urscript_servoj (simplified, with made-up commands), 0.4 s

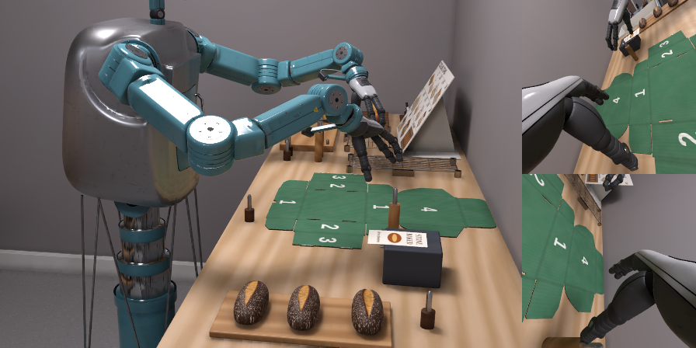R joints 65 37 -52 93 57 -56 -21, 625 -158 158, 42 -8 -90, 51 85 16, 96, tips 15 -12 123, 21 106 124, 4 106 125. L joints 65 42 -44 83 87 -68 -32, 585 205 172, 9 -15 -99, -52 83 -17, 96, tips 15 12 123, 21 -106 124, 4 -106 125. Torso joints 316. Base. Camera 589 -1724 593, -15 95 -28, 99 15 0
right: servoj([1.1316, 0.6526, -0.9126, 1.6200, 0.9923, -0.9719, -0.3589])
right: rq_move(0)
right: set_thumb([0.015, -0.012, 0.123])
right: set_index([0.021, 0.106, 0.124])
right: set_middle([0.004, 0.106, 0.125])
left: servoj([1.1375, 0.7336, -0.7610, 1.4509, 1.5159, -1.1925, -0.5507])
left: rq_move(0)
left: set_thumb([0.015, 0.012, 0.123])
left: set_index([0.021, -0.106, 0.124])
left: set_middle([0.004, -0.106, 0.125])
set_torso([0.316])
set_base([0.000, 0.000, 0.0000])

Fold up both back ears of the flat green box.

right: servoj([1.1286, 0.6655, -0.8156, 1.5358, 1.2899, -1.1168, -0.4236])
left: servoj([1.1356, 0.7328, -0.7616, 1.4486, 1.5156, -1.1909, -0.5531])
set_torso([0.317])
set_base([0.000, 0.000, -0.0002])
